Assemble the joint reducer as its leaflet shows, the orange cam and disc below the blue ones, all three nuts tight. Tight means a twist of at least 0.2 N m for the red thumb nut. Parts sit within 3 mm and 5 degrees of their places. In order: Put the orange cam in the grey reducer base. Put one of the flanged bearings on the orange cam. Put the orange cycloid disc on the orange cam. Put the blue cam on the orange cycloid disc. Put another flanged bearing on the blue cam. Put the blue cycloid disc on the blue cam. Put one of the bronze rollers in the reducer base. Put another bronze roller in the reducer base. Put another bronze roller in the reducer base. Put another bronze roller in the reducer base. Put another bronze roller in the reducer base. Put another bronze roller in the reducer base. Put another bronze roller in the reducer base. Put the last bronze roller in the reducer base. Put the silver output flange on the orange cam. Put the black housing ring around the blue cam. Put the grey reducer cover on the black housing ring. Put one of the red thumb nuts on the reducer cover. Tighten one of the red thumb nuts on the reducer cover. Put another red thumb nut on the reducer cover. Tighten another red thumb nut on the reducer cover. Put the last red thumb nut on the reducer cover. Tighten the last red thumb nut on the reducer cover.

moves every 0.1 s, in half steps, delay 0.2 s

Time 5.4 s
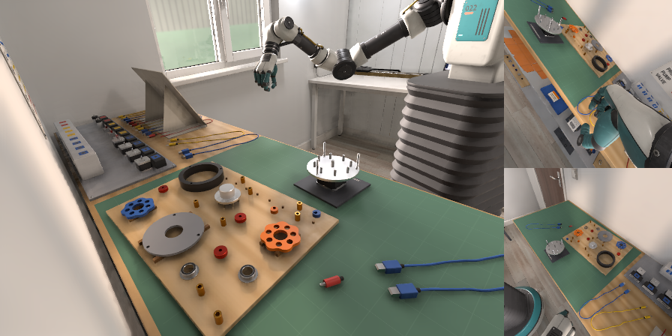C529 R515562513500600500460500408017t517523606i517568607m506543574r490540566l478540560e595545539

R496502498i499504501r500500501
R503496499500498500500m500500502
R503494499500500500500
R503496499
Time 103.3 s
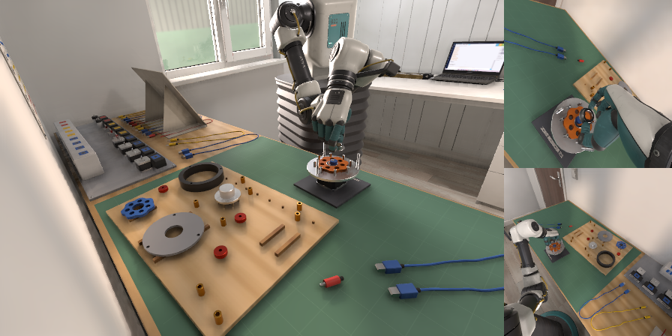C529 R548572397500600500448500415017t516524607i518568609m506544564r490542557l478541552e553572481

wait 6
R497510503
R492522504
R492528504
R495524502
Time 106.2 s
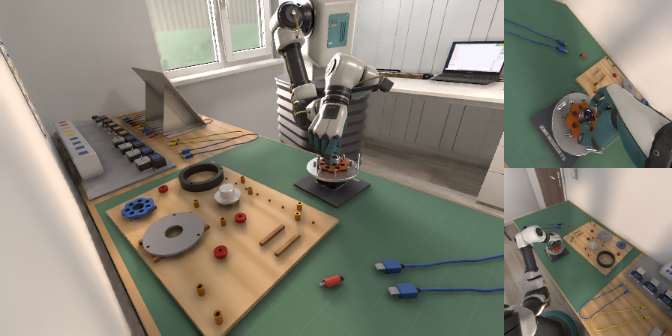C529 R546581397500600500448500415017t517525606i518568609m506544564r490542557l478541552e549575485

R501500503
R501502503
R501504503
R501496503
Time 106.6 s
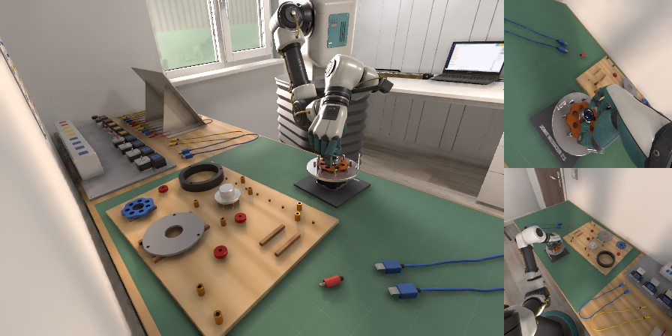C529 R546581397500600500448500415017t518525606i518569609m506544564r490542557l478541552e549575485

hold
hold
hold
hold
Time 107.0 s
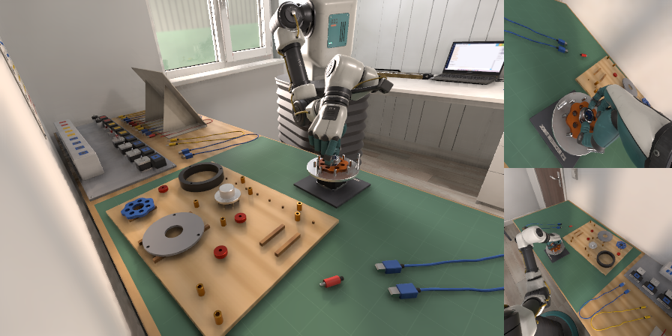C529 R546581397500600500448500415017t518525606i518569609m506544564r490542557l478541552e549575485

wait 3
R501494503499500502500
R501494503496500505500
R501494503496500505500
R500498504
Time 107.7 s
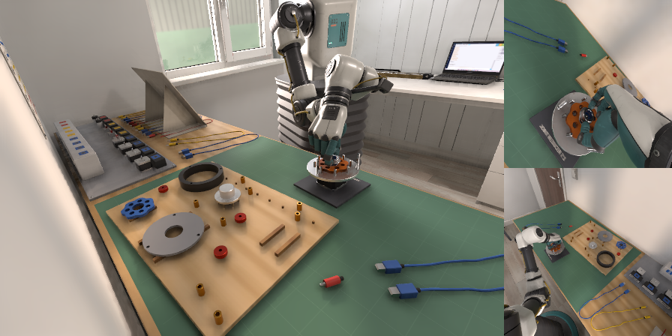C529 R546581397499600500448499415017t518525606i518569609m506544564r490542557l478541552e550575485

R501500503
R501500503t499502500i500494497
R501500503
R501502503
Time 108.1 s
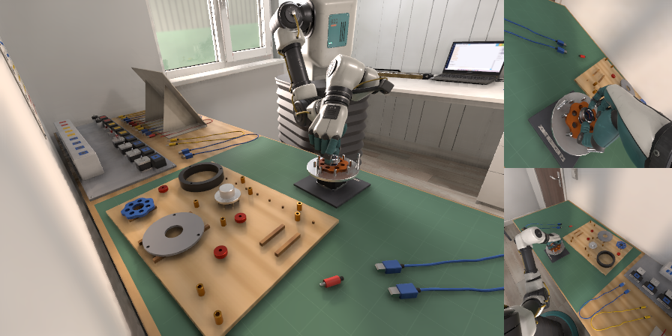C529 R546581397498600498448497415017t518525606i518569609m506544564r490542557l478541552e550575486

R501504503
R501506503
R501506503
R501496503
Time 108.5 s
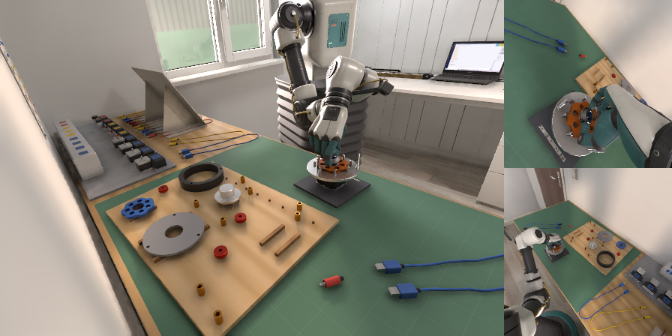C529 R546582397498600498448497415017t517524607i517568608m506544564r490542557l478541552e550575487

hold
hold
hold
hold
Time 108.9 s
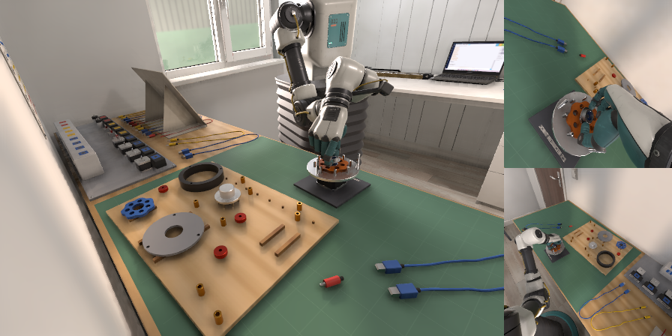C529 R546582397498600499448497415017t517524607i517567608m506544564r490542557l478541552e550575486

hold
hold
hold
R501500503
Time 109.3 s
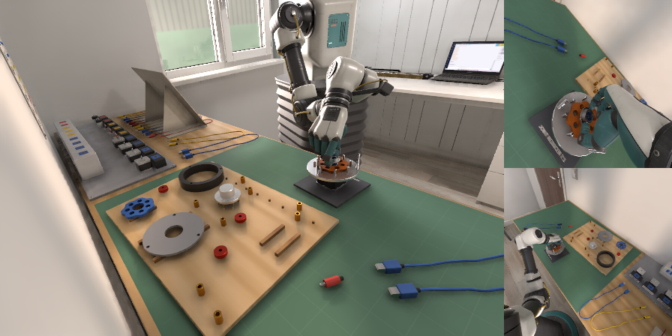C529 R546582397498600498448497415017t517524607i517567608m506544564r490542557l478541552e550575486

R501504503
R501506503
R501496503
hold
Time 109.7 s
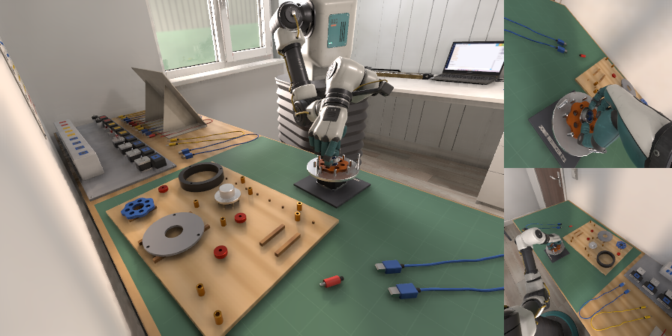C529 R546582397498600498448497415017t517524607i517568607m506544564r490542557l478541552e550575487

hold
Rt500504498
hold
hold
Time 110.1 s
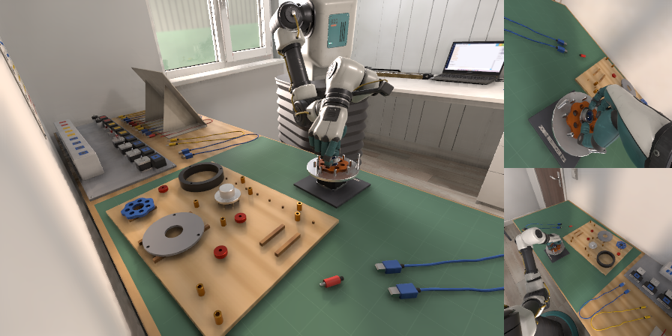C529 R546582397498600498448497415017t517524607i517568608m506544564r490542557l478541552e550575486

hold
hold
R501500503
R503504503
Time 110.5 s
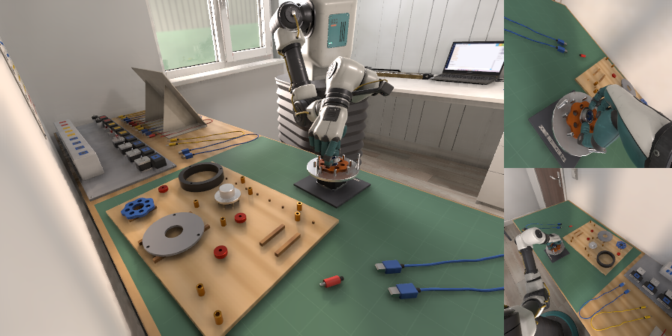C529 R546582397498600498448497415017t517524607i517568608m506544564r490542557l478541552e550575486

R503506503
R501496503
hold
hold
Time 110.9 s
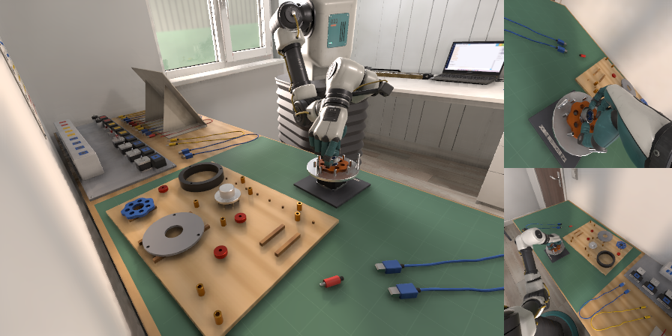C529 R546582397498600498448497415017t517524607i517568608m506544564r490542557l478541552e550575487

hold
hold
hold
hold
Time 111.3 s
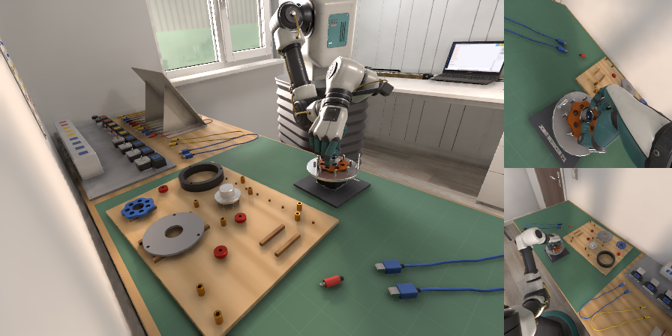C529 R546582397498600498448497415017t517524607i517568608m506544564r490542557l478541552e550575487

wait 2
R501500503
R504504501
R504506501
R501496503
hold
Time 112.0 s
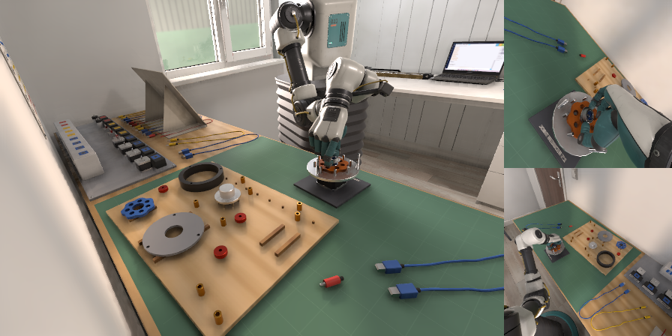C529 R546582397498600498448497415017t517524607i517568607m506544564r490542557l478541552e550575487

hold
hold
hold
hold
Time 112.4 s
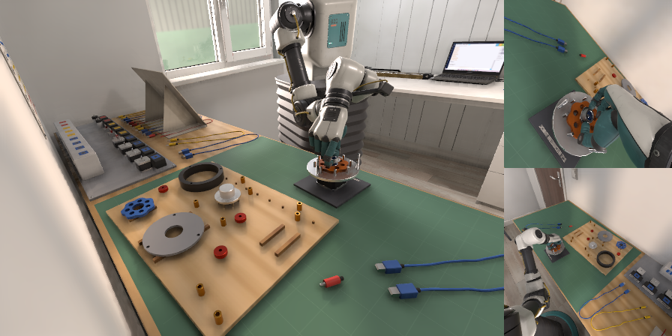C529 R546582397498600498448497415017t517524607i517568608m506544564r490542557l478541552e550575487

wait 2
Rt500502499i501497499
Rt500501500i500499500
Rt500498500i500502500
Rt499496500i499504500
hold
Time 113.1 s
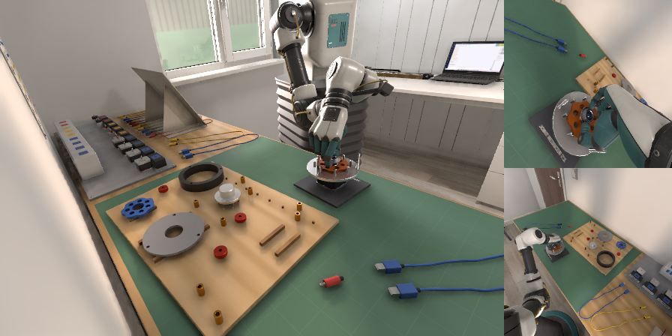C529 R546582397498600498448497415018t517523607i517569608m506544564r490542557l478541552e550575487

Rt500498500m500499503r500499502l500500502
Ri500501500m500500506r500499504
Rt500501500m500500506l501497504
R504488501m500500506l500499503
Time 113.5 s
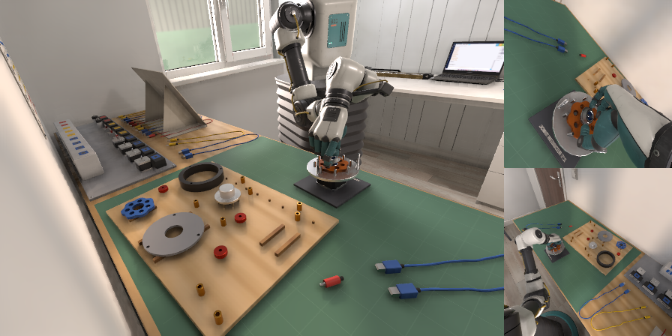C529 R546582397498600498448497415023t516521607i517572608m506544569r490541560l478541554e550575487

R502472501m500500504r500500502l500500503
R501454503501500498500m500500503l500500503
R501440503r500500502l500500502
R501434503501500498500r500500502
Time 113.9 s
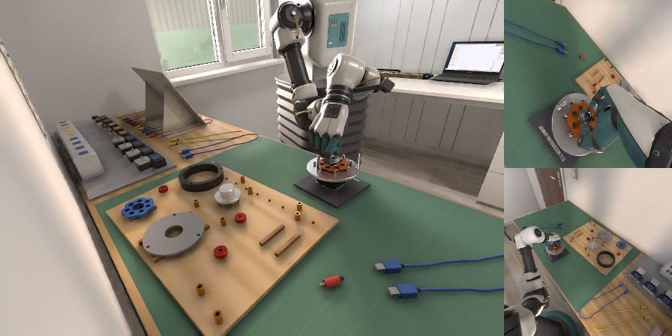C529 R546578397498600499448498415022t516521607i517572608m506544573r490541562l478540557e551574484

R501436503501500496500l501500501
R501450503r500500502
R501472503
Rr500499501l500499501
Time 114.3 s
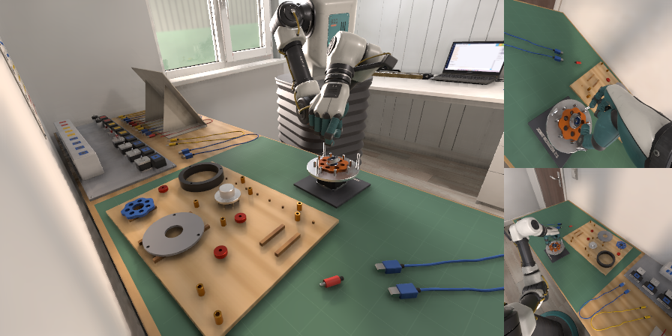C529 R546566397500600499448500415022t516522607i517572608m506544574r490541565l479540559e552570478

Rr500499501
R501496503
hold
Rt501498503i499503505
Rt501491512i498512514
Rt501479517i498525516
Rt501471513i500527510
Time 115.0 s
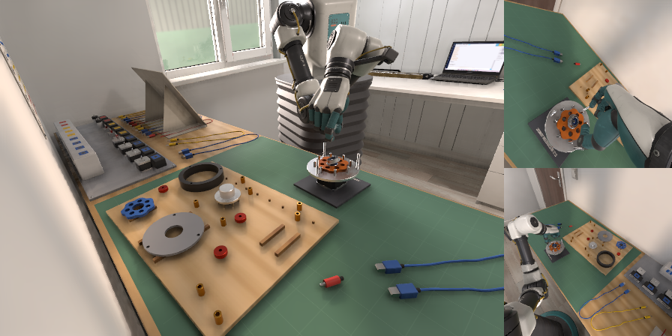C529 R546565397500600500448500415031t517516615i515581619m506544574r490540566l479539560e552570477

Rt500476505i501516503
Rt498487500i501508499
Rt497495498
Rt498498499
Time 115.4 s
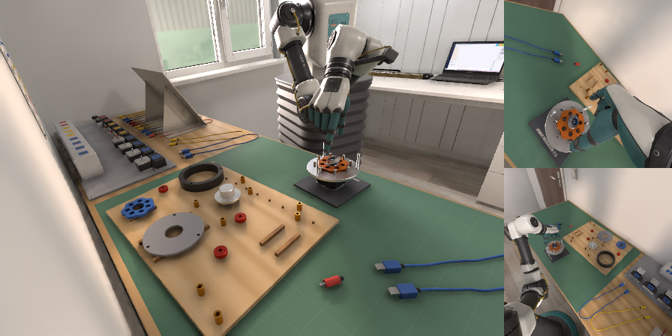C529 R546565397500600500448500415070t517489624i515604624m506544574r490540566l479539560e552570477

R497496501t499502501i500498501
R481496499500502500500
R460496498500504500500
R435496497500508500500
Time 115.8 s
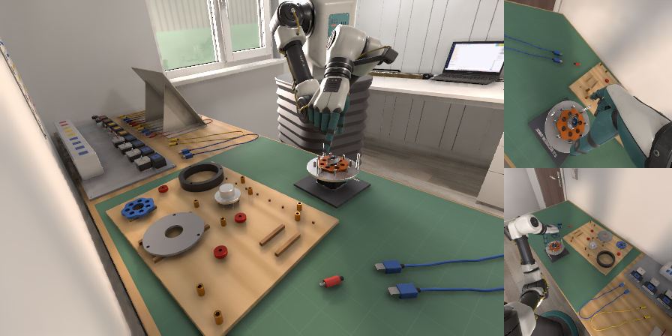C529 R543565396500600500447500415068t515490624i515603625m506544574r490540566l479539560e550570477

R419496495500508500500
R403496491500510500500
R397496491500510500500
R392498492500510500500
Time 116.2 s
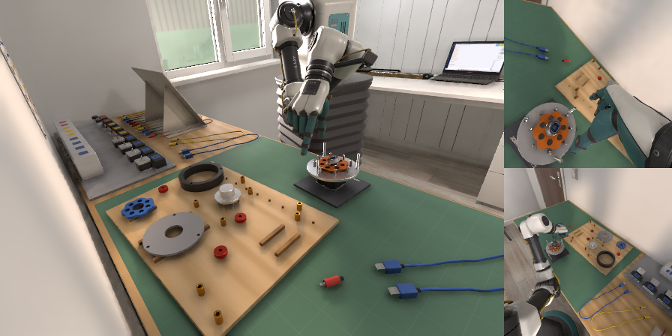C529 R526565394500600500442500419067t515491624i515602625m506544574r490540566l479539560e532570474

R392500492500510500500
R392504492499512502500
R391506489499512502500
R393506490498510499500
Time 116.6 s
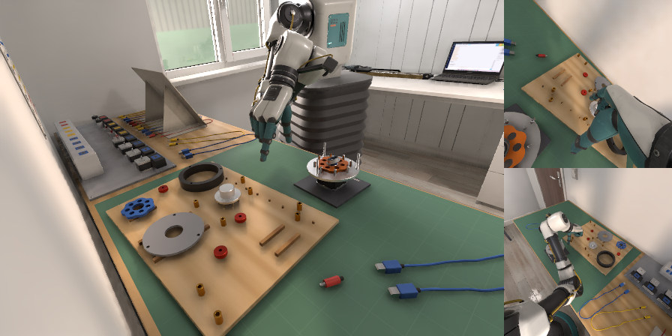C529 R506566392500600500437500423067t515491624i515602625m506544574r490540566l479539560e505564476

R395508490498510499500
R392508492500512500500
R390510491499512502500
R391510489497510501500
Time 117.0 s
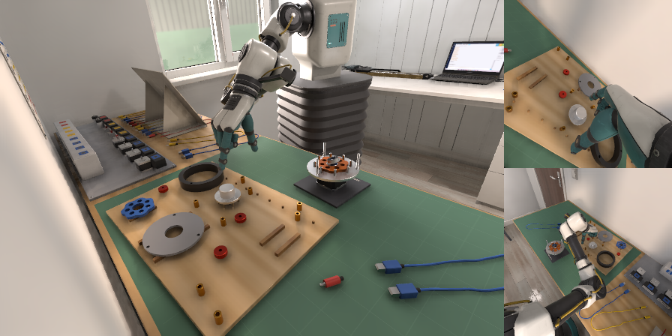C529 R480569389500600500430501429067t515491624i515602625m506544574r490540566l479539560e483552481

R395510490498510499500
R393510490500510500500
R393510490499512502500
R393510490499512502500
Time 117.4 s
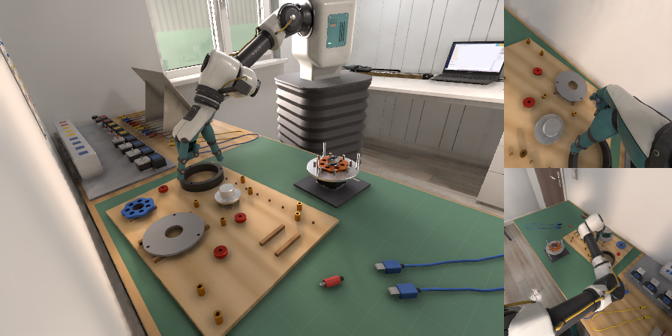C529 R461572387501600500426501433067t515491624i515602625m506544574r490540566l479539560e472541484

R397510489497510501500
R405510490497508501500
R415510492499508502500
R429508495499508502500
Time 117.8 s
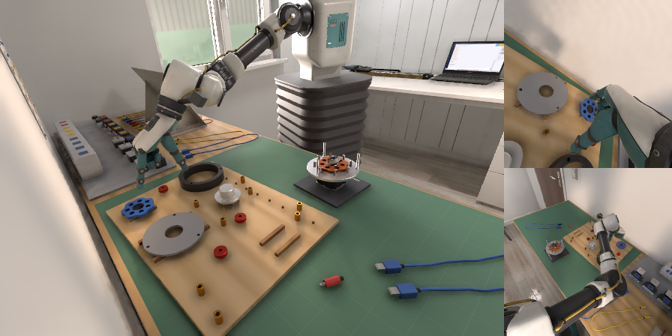C529 R439575384501600500421500439067t515491624i515602625m506544574r490540566l479539560e473538480

R442506495499506502500
R456504498501504503500
R467502498501504503500
R485502501
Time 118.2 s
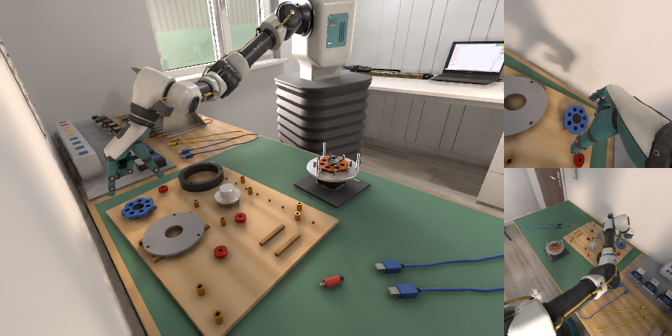C529 R424577383501600500418501443067t515491624i515602625m506544574r490540566l479539560e479537472

R497498501
hold
hold
hold
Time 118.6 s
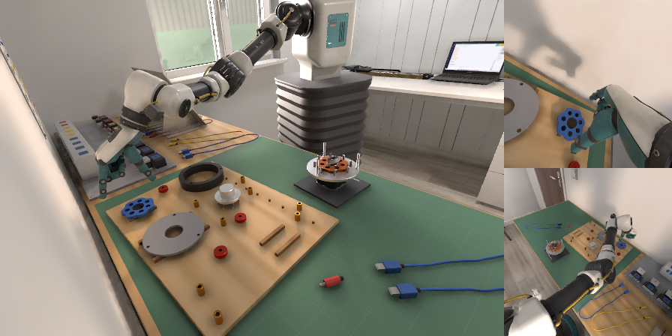C529 R422577382500600500417500444067t515491624i515602625m506544574r490540566l479539560e481536469

hold
hold
R504496506
hold
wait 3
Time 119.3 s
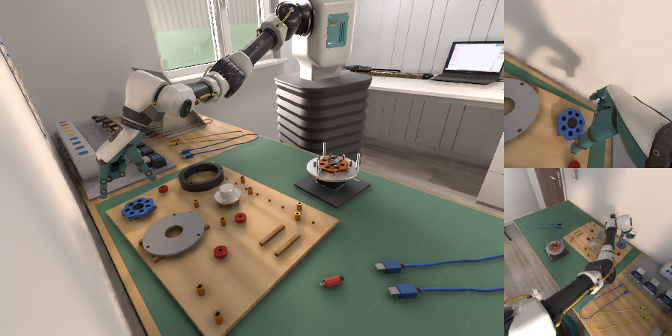C529 R423577383500600500417500444067t515491624i515602625m506544574r490540566l479539560e481536469

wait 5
R504516508
R505538508
R505548508498498499500
R504542506
R504536506
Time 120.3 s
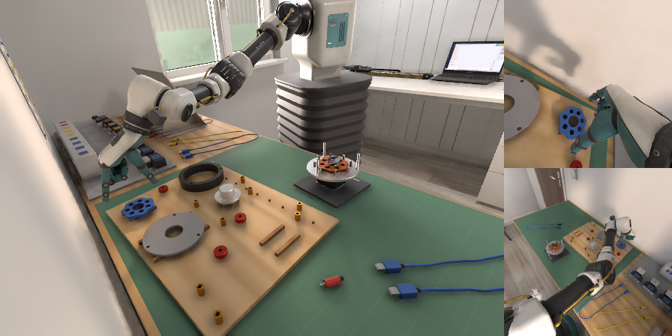C529 R423584383500600500418500443067t515491624i515602625m506544574r490540566l479539560e481538470

R505528504500500500500
R505522504
R502516505
R502506505
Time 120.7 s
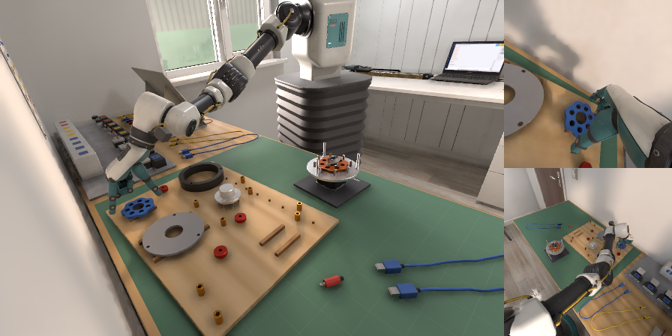C529 R423591383500600500418500443067t515491624i515602625m506544574r490540566l479539560e484540469

hold
hold
hold
Rt500505500i500494500
hold
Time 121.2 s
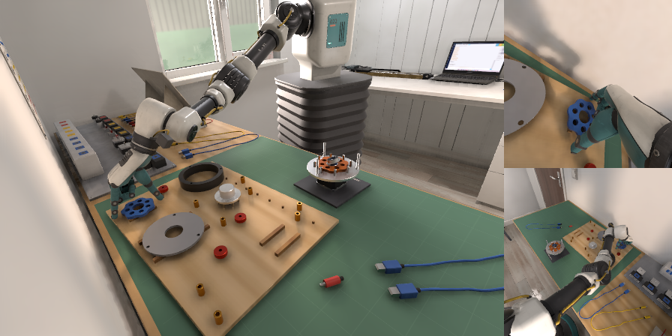C529 R423593383500600500418500443067t515491624i515602625m506544574r490540566l479539560e484541469

R502496505i500494500
Ri500494500
Ri500493500
Rt500497499i500494500
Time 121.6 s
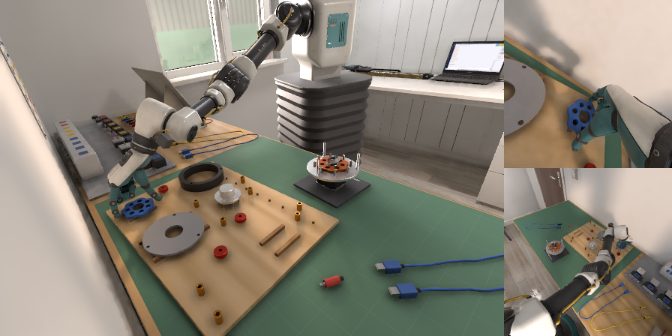C529 R423593383500600500418500443056t515497626i515593625m506544574r490540566l479539560e484541469

Rt500494499i500494500
Ri500494500
Ri500494500
Ri500494500
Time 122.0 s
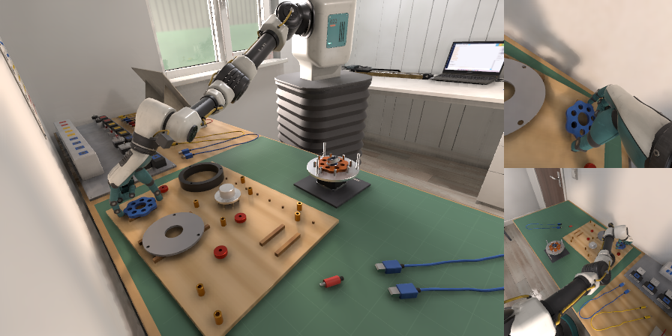C529 R423593383500600500418500443058t515492624i515586625m506544574r490540566l479539560e484541469

Ri500494500
Rt500503501i500497500
Rt500510502i500493500m500500499r500500499l500501498
Rt500517503i501489499m500500497r500500497l501500497
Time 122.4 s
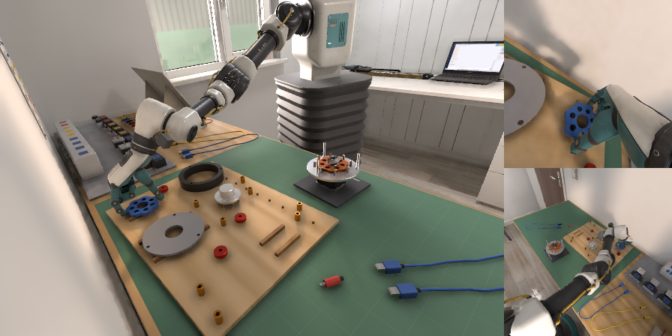C529 R423593383500600500418500443057t515491624i515582625m506544574r490540566l479539560e484541469

Rt500517503i501486499l501500497
Ri501485498m500500497r500500497l501501497
R502486505m500500497r499500497l501500497
R502468505m500500497l500500498
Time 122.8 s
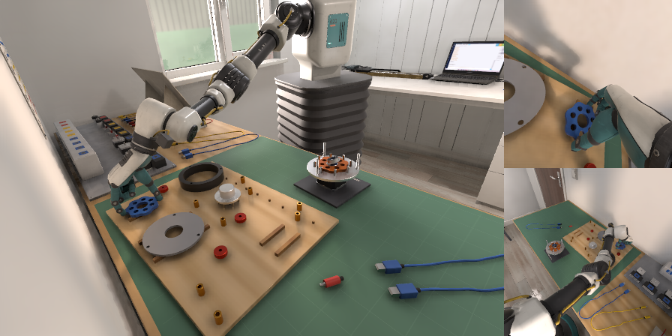C529 R423593383500600500418500443054t515494625i515582625m506544570r491540562l479540556e484541469

R502446505m500500497r500500497l500500498
R504428506500498500500
R521420506500496500500m500500497r500501497l500501498
R550424510500494500500
